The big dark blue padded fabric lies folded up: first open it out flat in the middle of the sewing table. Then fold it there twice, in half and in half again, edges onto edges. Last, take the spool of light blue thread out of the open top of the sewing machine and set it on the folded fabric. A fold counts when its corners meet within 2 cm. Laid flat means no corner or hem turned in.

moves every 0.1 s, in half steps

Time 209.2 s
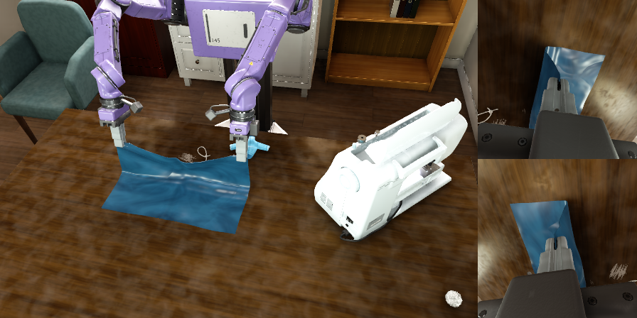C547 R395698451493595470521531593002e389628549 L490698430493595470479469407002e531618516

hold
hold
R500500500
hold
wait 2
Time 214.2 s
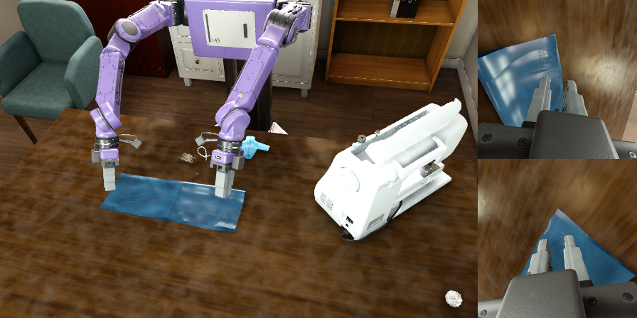C547 R386719425491583445450544575020e394652536 L476708407481583447451445432020e523638507

R501494510512454526500 L488460532508522482500
R501496510512454526500 L489458530510522484500
R499496511511454525500 L488458532510524484500
R499496511511454525500 L488458532510524484500
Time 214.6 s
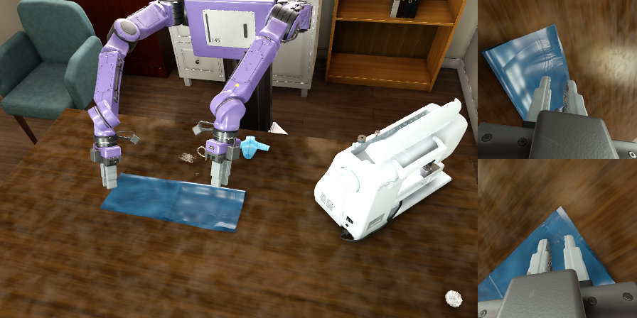C547 R386718426492585448428532562020e393653537 L474702411483586453439453437020e524635508

R498494510511454528500 L489458533510524484500
R498494510511454528500 L489458533510524484500
R498494510511454528500e496504501 L489460533510524484500
R499494511512454526500e496506501 L488458532508524482500
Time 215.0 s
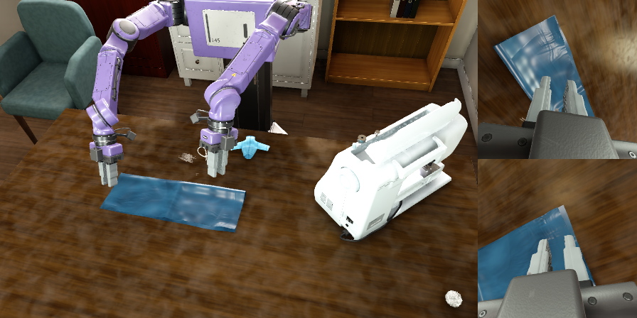C547 R385717428493587451412518544020e392653537 L472695416484590459427462443020e524633509

R499496511511456525500 L489460530508522482500
R499496508509466519500 L491470523507516486500
hold
hold
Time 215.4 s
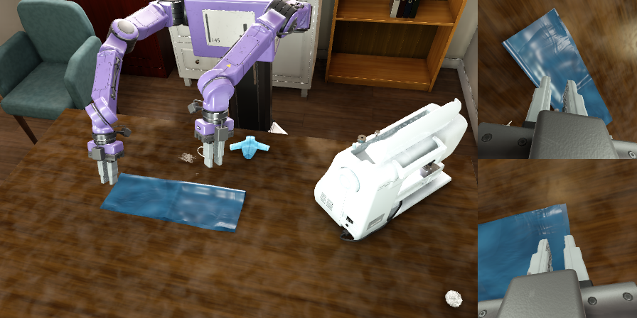C547 R385717429492588453404506527020e392653537 L470690420488592464419470449020e523632510

hold
hold
hold
R495526494496498501520
R492550488493498501500
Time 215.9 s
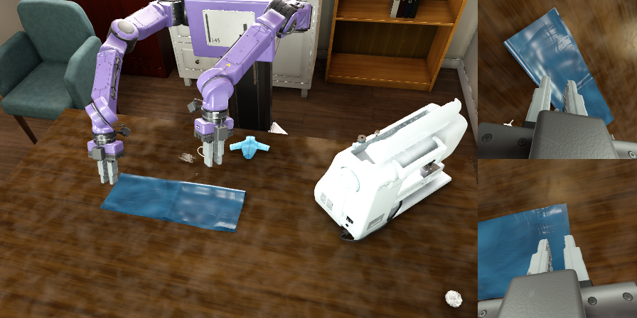C547 R385717429492588453403505525022e392653537 L470690420488593464419470449020e522632510

R492562488493496501500
R495554491
R497542497
R500532500498500501500
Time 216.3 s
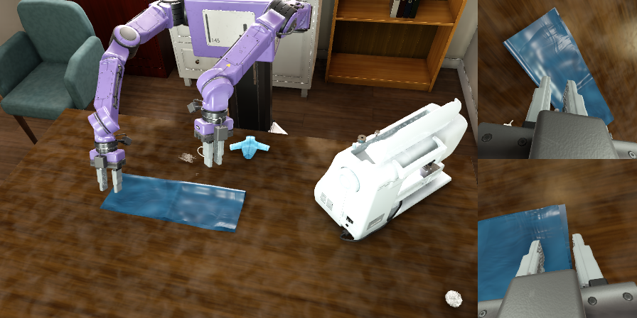C547 R384726427493587451403506524040e392659536 L470690420488593464419470449020e522632510

hold
hold
hold
R500502500
hold
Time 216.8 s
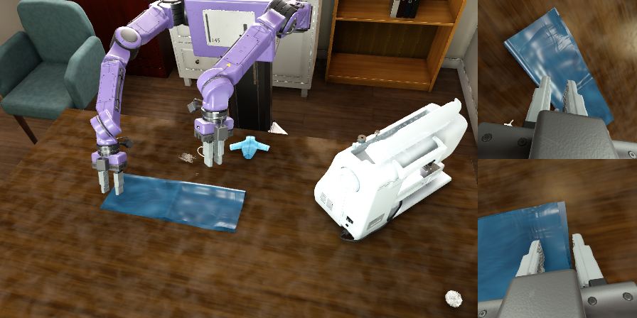C547 R384728428492586450403505524040e393660536 L470690420488593464419470449020e522632510

hold
R500502500500500500460
hold
hold
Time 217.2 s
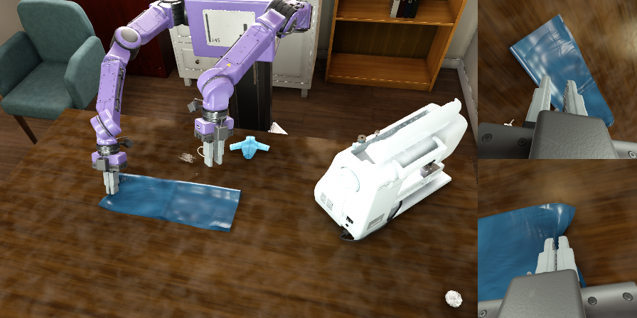C547 R384728428492586450403505524006e393660536 L471690420488593464419470449020e522632510

hold
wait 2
R476474505501500504500
R452446512502502509500
R428418517503502513500
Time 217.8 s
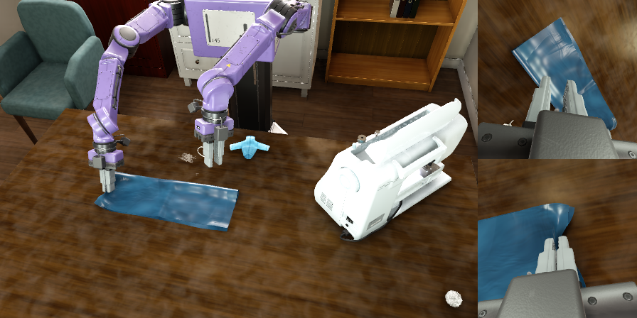C547 R381724428490586451403503524006e392658537 L470690420488593464419470449020e522632510

R425402520505502515500
R436390518e477456522
R458384513501500507500
R485386505498500504500
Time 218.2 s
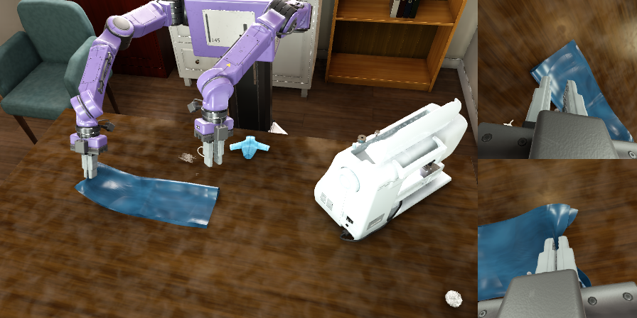C547 R371708431486586452403497524006e388651540 L470690420488593464419470449020e522632510

R516396497
R550412488496500498500
R582432479498500494500
R606454472496498493500
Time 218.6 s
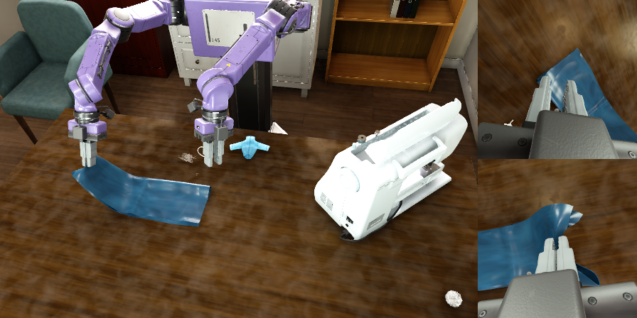C547 R378695429487586450403499524006e389645540 L470690420488593464419470449020e522632510

R619472469496498490500
R626484468495496491500
R621492469494496490500
R592498478
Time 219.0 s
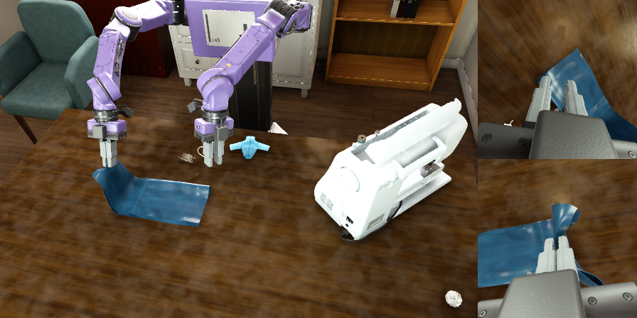C547 R396693424491585448403504523006e397643537 L470690420488593464419470449020e522632510

R555500487
hold
hold
hold
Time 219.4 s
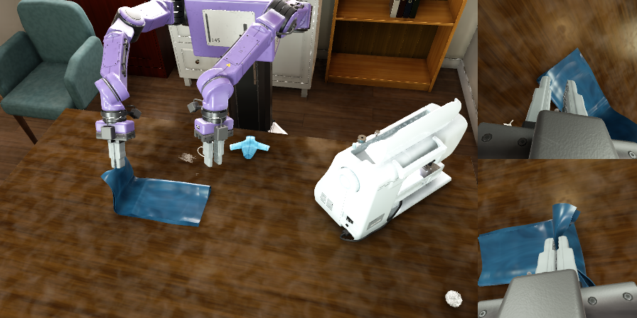C547 R401693423493585447403506522006e400643536 L470690420488593464419470449020e522632510

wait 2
R517502496499500498500e503508497 L523474530506500495540
R533504490497498497500 L545448561512500490540
R551506485496498495500 L566422588517498483537
R558506484495498497500 L576412603520498480500
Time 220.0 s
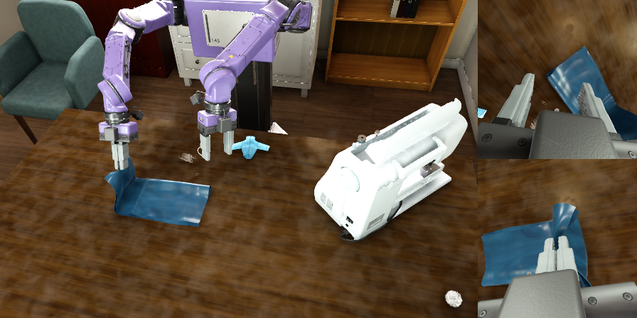C547 R405694422494585447403507522006e401644535 L475685426492594468418475448060e526624513

R559506483493498495500 L580410608521498479500
R558510482495496497500 L580410608523498478500
R558510482493496495500 L580410608523496478500e550428560
R561510482 L585412604523496478500
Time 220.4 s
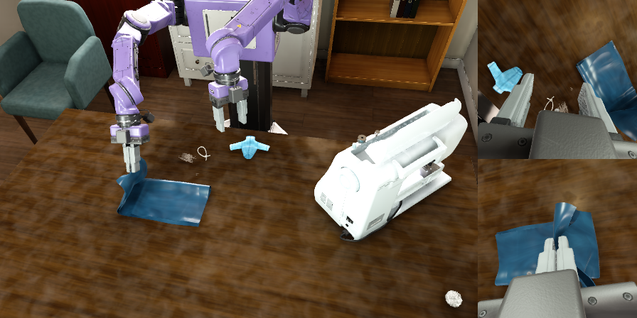C547 R413695420497583444402509520005e405645534 L486672442502598478417489445062e533611522

R559508483493496495500 L602420578516498481500
R561508482 L620432550508500488500
R558512482493498495500 L636442523501502492500
R558518484493498495500 L645448509e595474539
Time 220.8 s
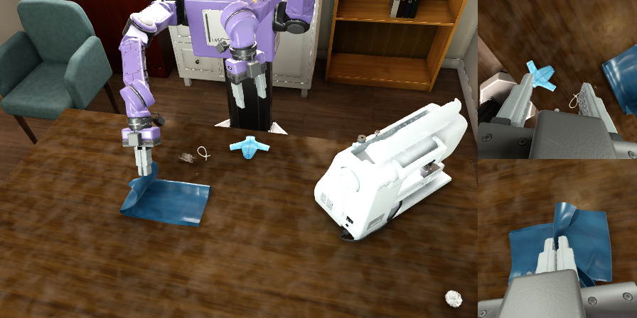C547 R422696417499582442402512518005e410647532 L502661452509598483417499445062e543603531

R556522486493498495500 L650450502498504494500e595484537
R553526488492498494500 L649452501496504495500e595490534
R553528488492498494500 L649452501496504495500e590496536
R550530488492498494500 L648452499496504495500e587500536
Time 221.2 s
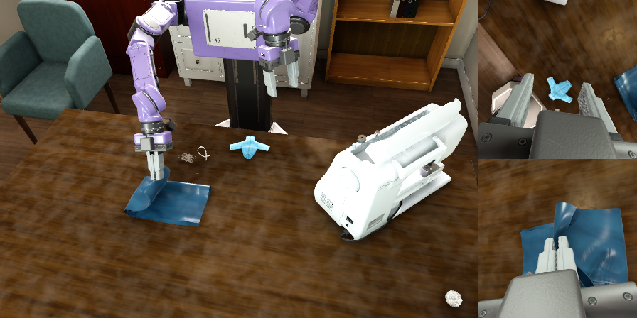C547 R430700415502579439403515517005e414649531 L524653452511598481416499446062e558601536

R550532488492498494500 L648452499496504495500
R550532488490498495500 L646454498496504495500
R546536489490498495500 L647458492495502497500
R542542490490498495500 L646466482495502497500e563520514
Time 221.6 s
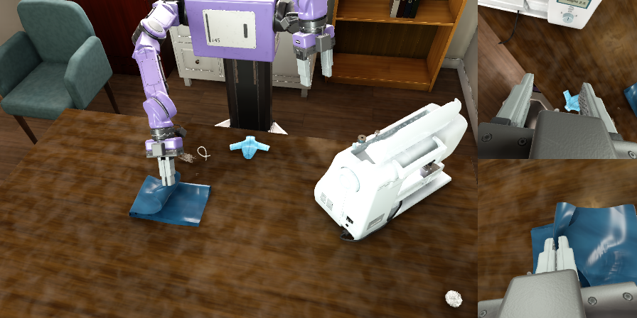C547 R438704413504577436403518515005e417651530 L546646452512597479415499448062e569602542

R537546491490498495500 L643480464493500495500e554528495
R535548491490498495500 L639496446495500494500e544536475
R533550492490498495500 L637508432495500494500
R530552492492498497500 L634514426493500495500
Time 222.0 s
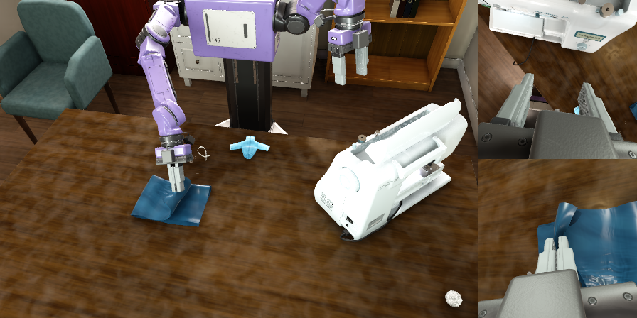C547 R443711412506573432403521514005e419655529 L567644446514596476414500449062e577606540

R524554495492498497500 L636514425493500495500
R520554496492498497500 L635514423492500494500
R516556497492498497500e504536499 L635514423492500494500
R511554498492498497500 L629514426
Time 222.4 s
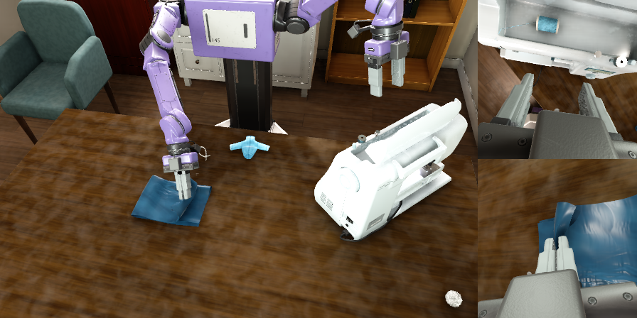C547 R447719412508570429403523512005e421659529 L587646435516595473414500449062e578613531

R507542499493500498500 L595510444493500495500
R504524499 L558506466
hold
hold
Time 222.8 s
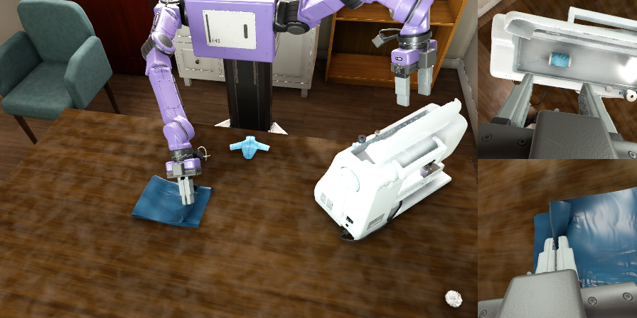C547 R448725411509568427404524511005e422662529 L599648428517594471414500449062e577619524

hold
hold
R500500500500500500521
hold
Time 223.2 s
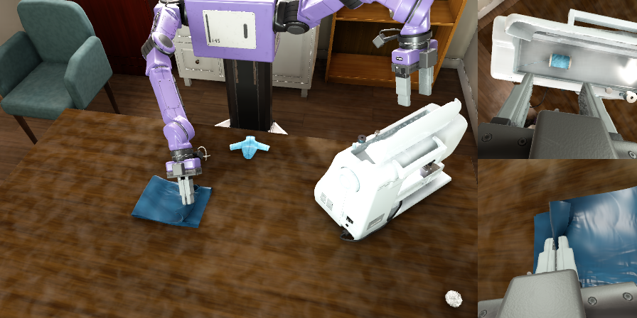C547 R448725411508568427404524511005e422662529 L600648428518594471414500449062e577619524

L498498501
hold
hold
hold
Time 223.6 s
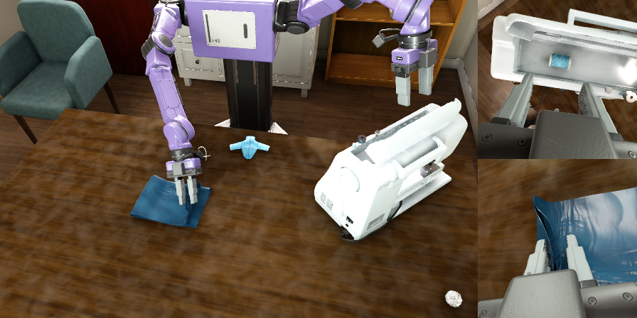C547 R448725411508568427404524511026e422662529 L599648428518594470414500449062e577619524

hold
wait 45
R504478507
R509454516
R505430530
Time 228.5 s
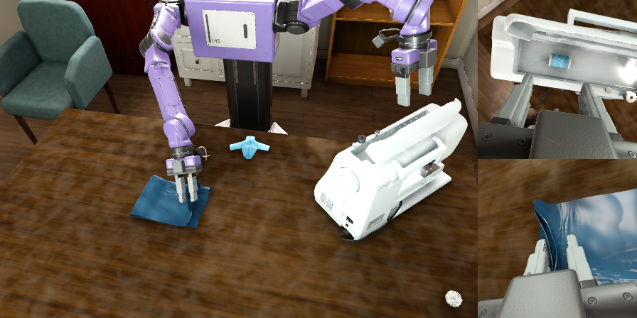C547 R449721412509568427404524511026e421659529 L599648428518594471414500449062e577619524

R497420545
R475418566503498500500
R456422580507496505500e431376546
R434434586515488511500
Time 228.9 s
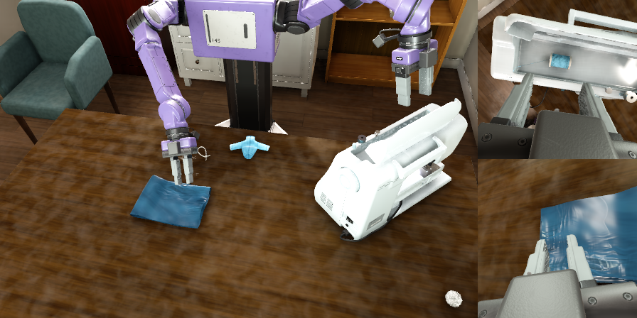C547 R445709421508569428403523511026e415641533 L600648428518594471414500449062e577619524

R422446584523482520500
R416456580529474525500
R412460576532472528500
R412460576535470528500
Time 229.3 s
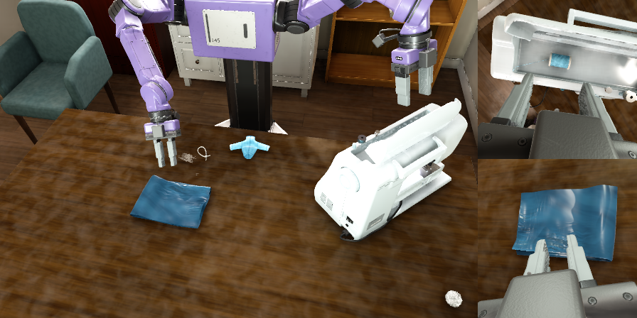C547 R432703433507579439400510502026e401633540 L599648428518594471414500449062e577619524

R411460574536470530500
R409460576536470530500e441490538
R409460576536470530500
R407460575536470530500
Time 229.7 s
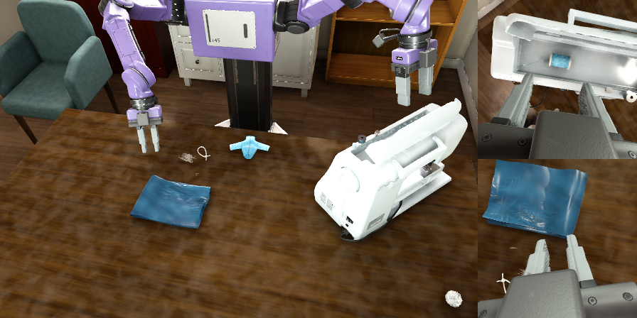C547 R419697444502589454401495487026e391630546 L599648428518594471414500449062e577619524

R410462570533470529500
R432470553525478520500
R459482533516486513500
hold
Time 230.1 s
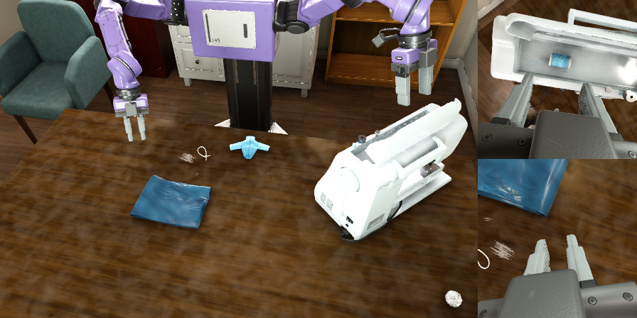C547 R409692452497594465404487475026e387628550 L599648428518594470414500449062e577619524

hold
hold
R498500501
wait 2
L503520492500498500500
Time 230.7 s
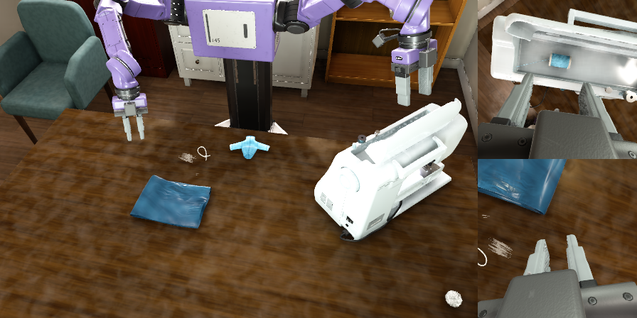C547 R409692452496594466404487474026e387628550 L599648428518594470414500449062e577619524

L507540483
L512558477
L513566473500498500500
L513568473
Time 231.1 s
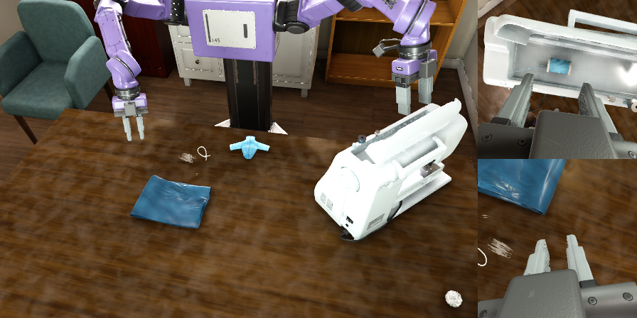C547 R409692452496594466404487474026e387628550 L601654425518594471415500448062e578621522

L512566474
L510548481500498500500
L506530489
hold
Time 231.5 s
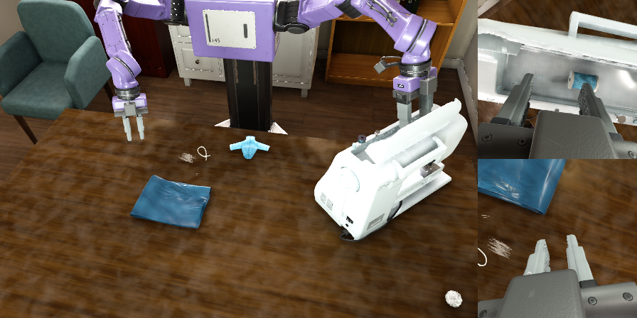C547 R409692452496594466404487474026e387628550 L602663422518594471415500447062e578625519

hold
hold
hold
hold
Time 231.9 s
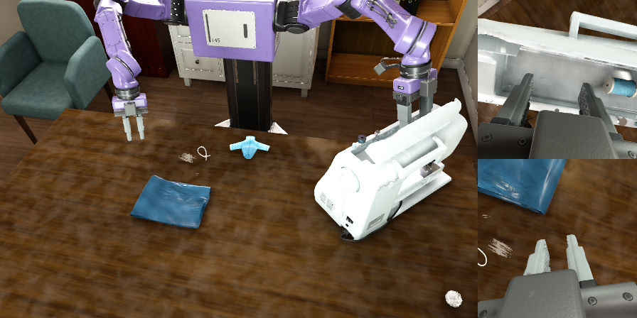C547 R409692452496594466404487474026e387628550 L602663422518594471415500447062e578625519

hold
L480486486496502498500
L458474473492504497500
L438474459489504494500
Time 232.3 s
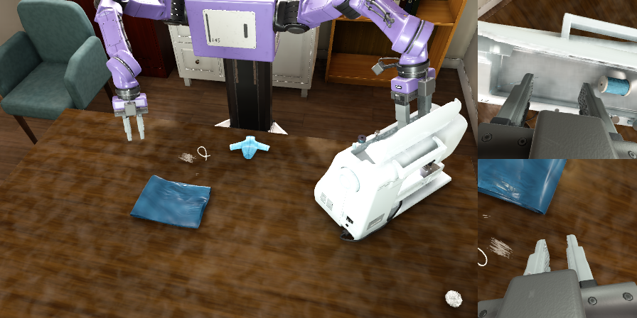C547 R409692452496594466404487474026e387628550 L600661420519593469415500448062e576625518

L427482452489502494500e459504480
L424492449488502492500
L427498449486500493500
L434512454488500495500
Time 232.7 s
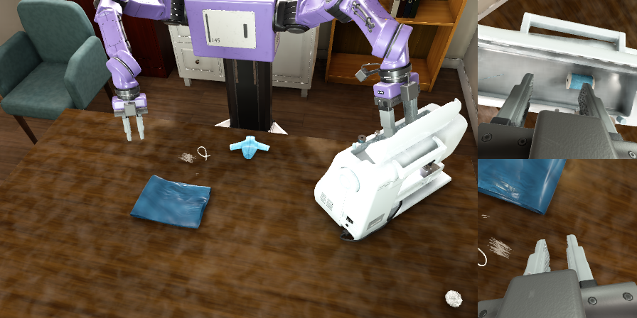C547 R409692452496594466404487474026e387628550 L589660412522590463414500448062e570625515

L442520460489500494500
L458520473
hold
hold
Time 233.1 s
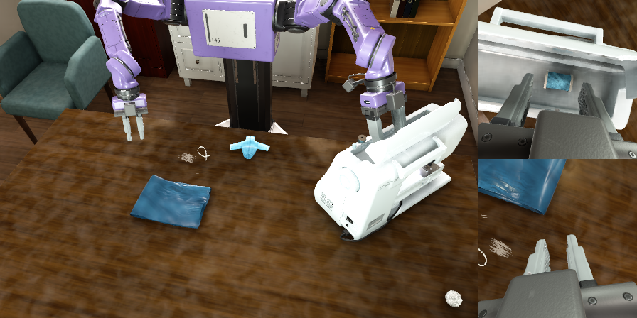C547 R409692452496594466404487474026e387628550 L582662408524588460414500448062e566626513

hold
hold
L502514496
L506526492
L508538488
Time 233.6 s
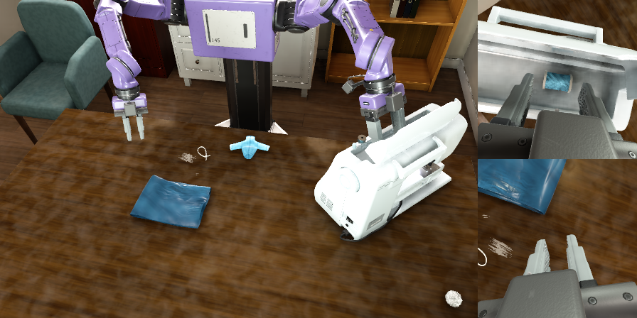C547 R409692452496594466404487474026e387628550 L582664407524588460414500448062e566626512

L509540487
L505530490
L503518495
hold
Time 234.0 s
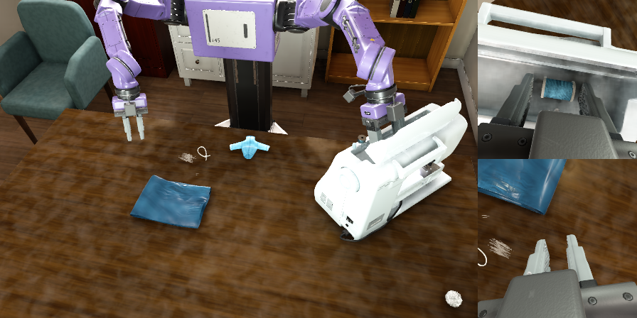C547 R409692452496594466404487474026e387628550 L584669405524588460414500448062e566629511

hold
hold
L500500500500500500497
L500500500500500500497
L500500500500500500497
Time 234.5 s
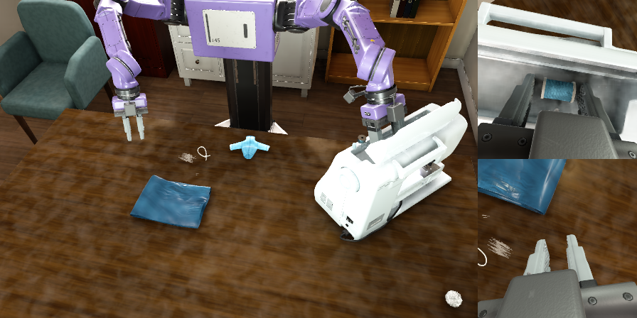C547 R409692452496594466404487474026e387628550 L584669405524588460414500448059e566629511

L498500501500500500497
L498500501500500500497
L498500501500500500497
L500498500500500500497
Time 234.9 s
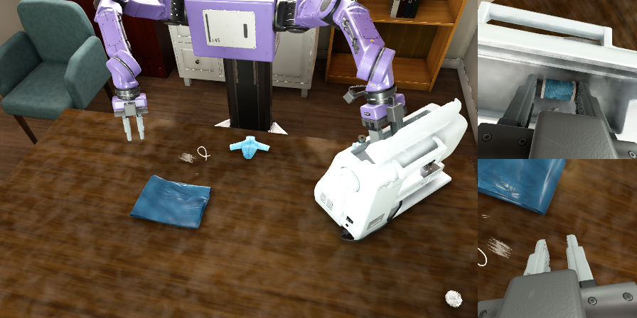C547 R409692452496594466404487474026e387628550 L584669406524588460414500448053e566629511

L500498500500500500497
L500498500500500500497
L500500500500500500497
L500500500500500500497
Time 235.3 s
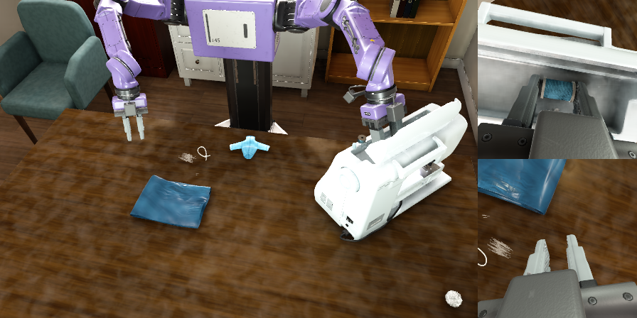C547 R409692452496594466404487474026e387628550 L584669405524588460414500448047e566629511

L500500500500500500497
L500500500500500500497
L500500500500500500497
L500500500500500500497
